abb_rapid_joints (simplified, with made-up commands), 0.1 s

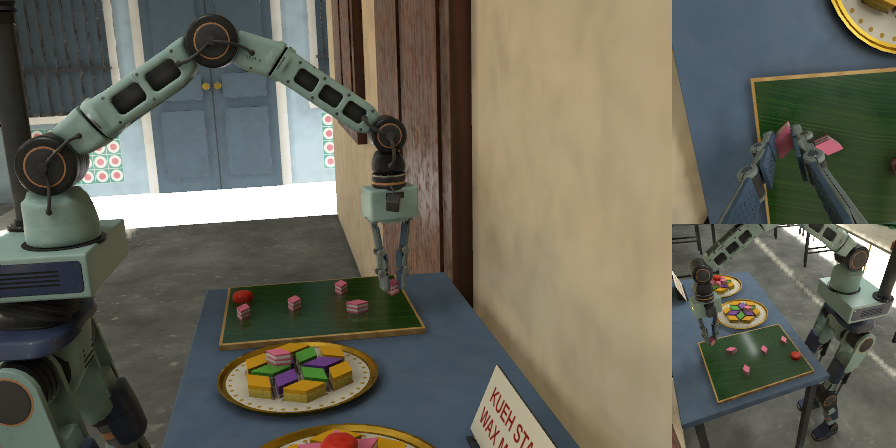R joints -3 52 -1 75 1 53 78, 636 18 88, 0 -1 -100, -97 -24 0, 21. Torso joints 429. Base. Camera 489 -1303 524, 3 97 -24, 100 -5 -5
MoveAbsJ [-2.9,51.9,-1.4,74.6,0.6,53.3,78.0], v10, fine, tool0;
g_MoveTo 21.3;
Set_torso [428.5];
Set_base [0.0,0.0,0.0];

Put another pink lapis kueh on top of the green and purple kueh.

MoveAbsJ [-0.3,47.9,-2.5,81.9,1.9,50.8,78.7], v300, fine, tool0;
g_MoveTo 21.0;
Set_base [0.0,-0.1,0.0];
